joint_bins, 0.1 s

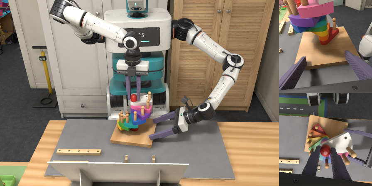R joints 129 17 -118 105 -56 69 85, 394 -46 1014, 0 0 -100, 21 98 0, 29. L joints 63 43 -90 84 -41 57 -95, 419 42 845, -24 -84 -49, -96 27 0, 108. Torso joints 361. Base. Camera 1426 -102 1681, -84 7 -53, 9 100 -1

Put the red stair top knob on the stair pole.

133 126 121 129 134 122 166 0 128 128 128 128 128 128 128 215 128 128 128 128
